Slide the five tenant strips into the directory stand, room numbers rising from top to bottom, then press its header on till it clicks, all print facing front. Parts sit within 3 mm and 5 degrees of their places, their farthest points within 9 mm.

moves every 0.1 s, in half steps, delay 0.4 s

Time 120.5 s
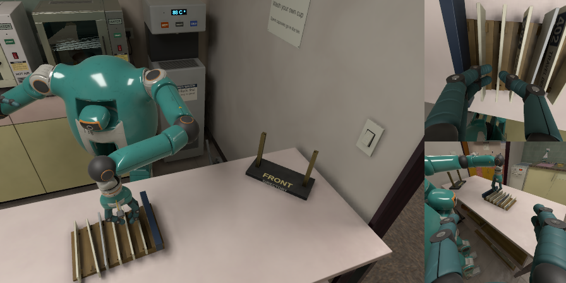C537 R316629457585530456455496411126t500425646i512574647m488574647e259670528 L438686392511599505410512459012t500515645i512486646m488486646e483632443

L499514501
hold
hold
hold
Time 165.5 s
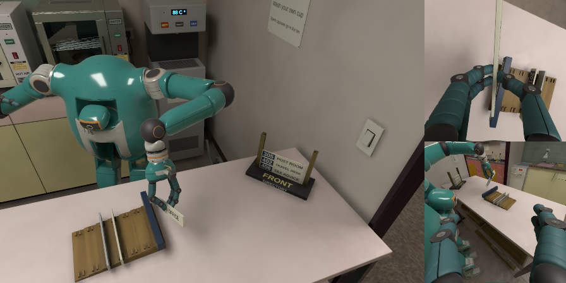C537 R317629457585530456455496411126t500425646i512574647m488574647e259670529 L475664392517591463420491441000t500509645i512492646m488492646e514611471

L607480557504486493500
L607476560503486492500
L606480564503484492500
L604482565504484493500
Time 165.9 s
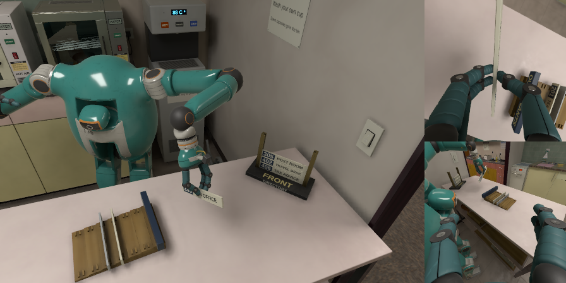C537 R317628457585530456455496411126t500425646i512574647m488574647e259670529 L500658403526591466427495432000t500509645i512492646m488492646e522605488

L604482568506486494500
L602482571510488499500
L600482572516488504500
L599484574520488511500
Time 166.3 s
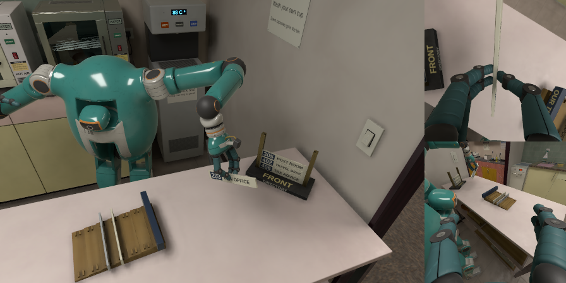C537 R317629457585530456455496411126t500425646i512574647m488574647e258670528 L524654417534590472435501424000t500509645i512492646m488492646e525602505

L599486577524488518500
L597486581523490523500
L593490579521492524500
L587492579515494521500
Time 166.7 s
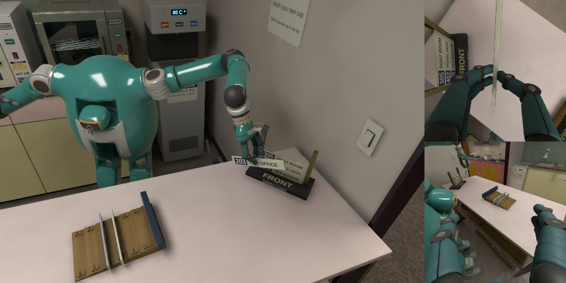C537 R317629458585530456455496411126t500425646i512574647m488574647e258670528 L546650433537591482443507418000t500509645i512492646m488492646e525599518

L575494572511496517500
L562498562507496510500
L547502547504496504500
L531502531
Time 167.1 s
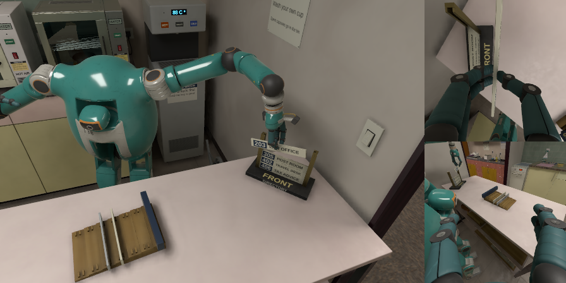C537 R317629457585530456455496411126t500425646i512574647m488574647e259670528 L567648451521598500447511416000t500509645i512492646m488492646e525599519

L516502518
L506500509
hold
hold
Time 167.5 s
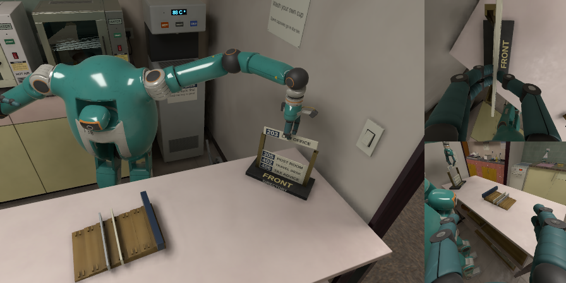C537 R317629457585530456455496411126t500425646i512574647m488574647e259670528 L580647465511599505449510415000t500509645i512492646m488492646e525600517

hold
hold
hold
Lt500479489m500517491
L500498500
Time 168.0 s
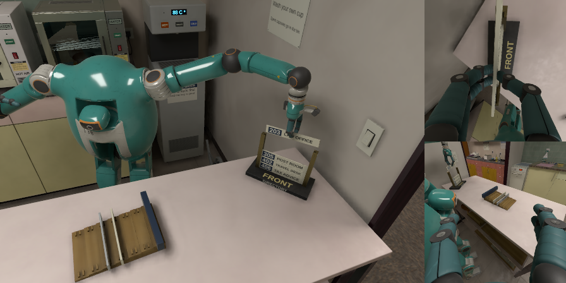C537 R317629457585530456455496411126t500425646i512574647m488574647e258670528 L582648467512599506449511415000t500509645i512492646m488492646e525599518

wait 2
L499504501500498503500
L499510501
L499516501500498503500
L499518501
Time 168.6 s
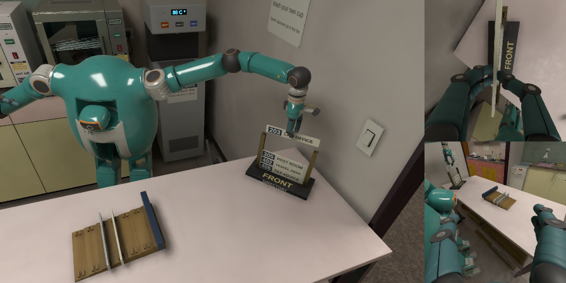C537 R317629457585530456455496411126t500425646i512574647m488574647e258670528 L582647467512599506449511415000t500509645i512492646m488492646e525599518

L494516503
L493512504e501504516
L496512504
L499516501500500503500
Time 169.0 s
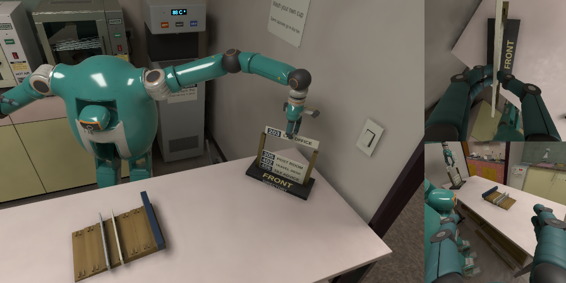C537 R317629457585530456455496411126t500425646i512574647m488574647e258670528 L582650467510599506450510414000t500509645i512492646m488492646e525600518

L501526499504500507500
L503530497506500509500
L501536499506500506500
L501540501
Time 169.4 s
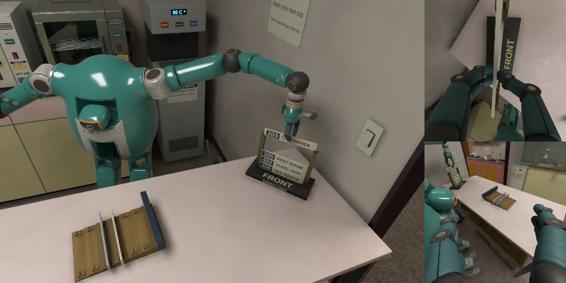C537 R317628457585530456455496411126t500425646i512574647m488574647e259670529 L581653468510599505450509414000t500509645i512492646m488492646e525600520

L500548503
L500550503
L500542503
L499530501
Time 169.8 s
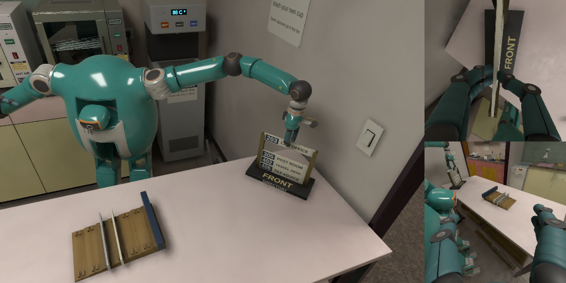C537 R316629457585530456455497411126t500425646i512574647m488574647e259670529 L582660467505600509449510414000t500509645i512492646m488492646e526602515

L499518501
L500512503
L500506503
hold
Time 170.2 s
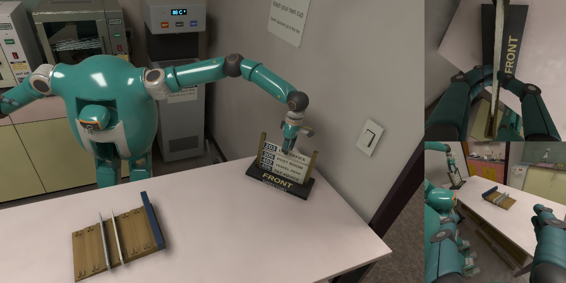C537 R317629457585530456455496411126t500425646i512574647m488574647e259670529 L582670467505599509449510414000t500509645i512492646m488492646e526603515

hold
L501502501t500484492i500514493m500513494
Lt500495498i500505498m500505498
Lt500501500i500499500m500499500
Lt500502500i500498500m500498500
